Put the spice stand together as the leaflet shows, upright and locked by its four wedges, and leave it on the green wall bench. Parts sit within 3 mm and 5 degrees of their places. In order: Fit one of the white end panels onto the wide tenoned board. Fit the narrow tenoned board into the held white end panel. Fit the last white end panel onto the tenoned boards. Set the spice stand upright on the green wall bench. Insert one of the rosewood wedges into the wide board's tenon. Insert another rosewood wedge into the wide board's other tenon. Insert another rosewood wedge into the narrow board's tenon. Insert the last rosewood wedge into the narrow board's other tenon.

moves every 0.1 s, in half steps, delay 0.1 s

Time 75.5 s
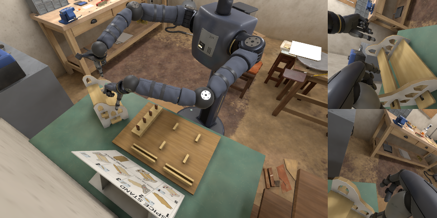C551 R403658454493600498453498588052t515503626i520592628m505548602r491540566l479539560e458593496 L432661395454587482553510416071t515512623i515395623m506456575r490460566l478462559e539633368

Rm501497484
Rt500496499m500499494
Rm500500496
hold
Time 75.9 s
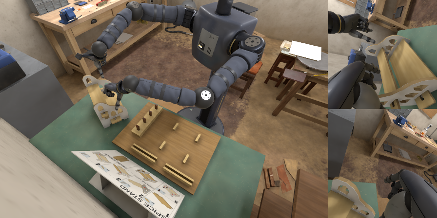C551 R403658454493600498453498588071t515488623i515605624m506543577r491540566l479539560e458593496 L432661395454587482553510416071t515512623i515395623m506456575r490460566l478462559e539633368

hold
hold
R502504490496494498500t501503501i500497501 L498504495504496500500t500493501i500507502
R512504481494488500500t501511501i500489501 L502506494509492499500t500484501i500519502
R525502471489480500500t500511501i500488501 L509510493515486500500t500485501
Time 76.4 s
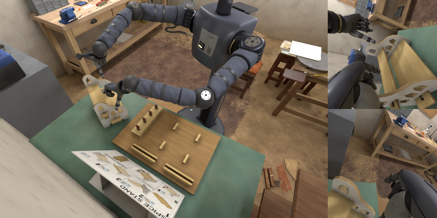C551 R404658453493600497451499587070t515489623i515604624m506543574r491540566l479539560e458593497 L433661395454587482554511416069t515510624i515396624m506456575r490460566l478462559e540633367

R535502463485474500500t500512500i500488500 L515512491520482498500t500488500i500512500
R543504459483470499500t500511500i500489500 L516512487525478497500t500488500i500512500
R545504456483468499500t500512500i500488500 L516512487527478498500t500487500i500512500
R543506455483468499500t500513500i500489500 L517514490527476498500t500488500i500512500
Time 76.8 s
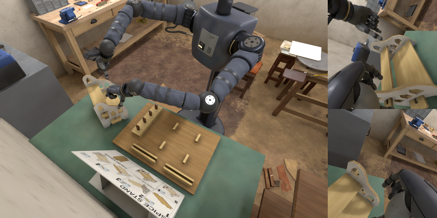C551 R412658445494599486436507577046t515504624i515587626m506543574r491540566l479539560e457591503 L436663394457590489564522426040t515492624i515417625m506456575r490460566l478462559e545637364

R543506453480468500500t500511500i500488500e501482544 L518514488525476497500t500490500i500512500
R545506456480468500500t500510500i500488500e501484539 L518514488525476497500t500491500i500505500
R545504456483466499500t500509500i500489500e501490535 L518514488527476498500t500491500i500506500
R543506455483466499500t500509500i500494500e500496537 L518514488527476498500t501497499i501507499m500500499l501499500
